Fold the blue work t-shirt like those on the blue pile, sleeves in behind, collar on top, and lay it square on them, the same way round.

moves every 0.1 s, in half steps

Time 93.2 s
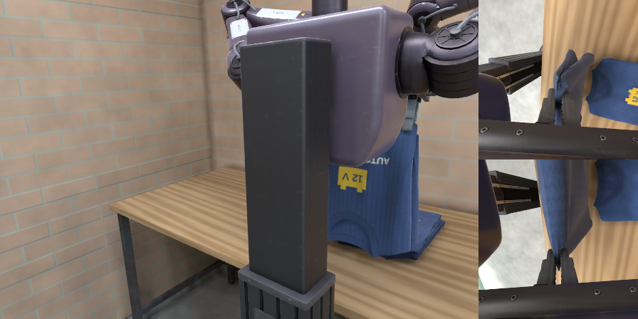C513 R601532444480595478564530571006e652451395 L558532482479595477564531571008e502449529

B503490500
hold
hold
hold
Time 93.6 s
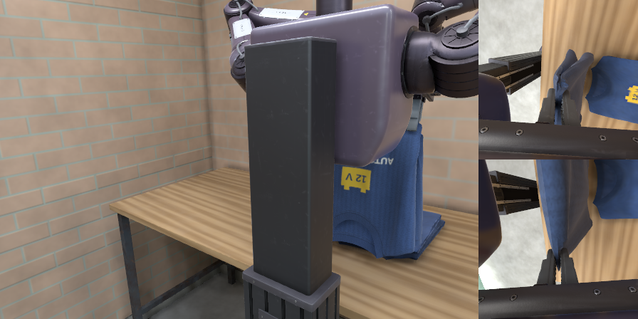C513 R602532443480595477564530571006e655451394 L559532481480595477564531571008e504449528

hold
hold
hold
hold
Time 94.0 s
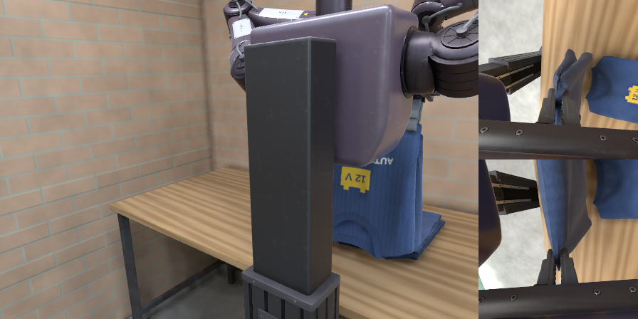C513 R602532443480595477564530571006e655451394 L559532481480595477564531571008e504449528

hold
hold
hold
hold
